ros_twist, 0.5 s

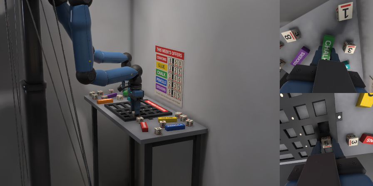R 403 -123 43, -1 0 -100, 1 -100 0, 39. L 553 347 37, 0 0 -100, 83 -55 0, 29. Base. Camera -440 -1949 663, 42 87 -25, 90 -43 1

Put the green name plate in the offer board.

right_twist: {linear: {x: -0.007, y: -0.045, z: 0.057}, angular: {x: 0.00, y: -0.01, z: -0.69}}
right_gripper: {position: 0.039}
left_twist: {linear: {x: -0.044, y: -0.119, z: 0.108}, angular: {x: -0.01, y: -0.01, z: 0.22}}
left_gripper: {position: 0.024}
cmd_vel: {linear: {x: 0.000, y: 0.000}, angular: {z: 0.000}}
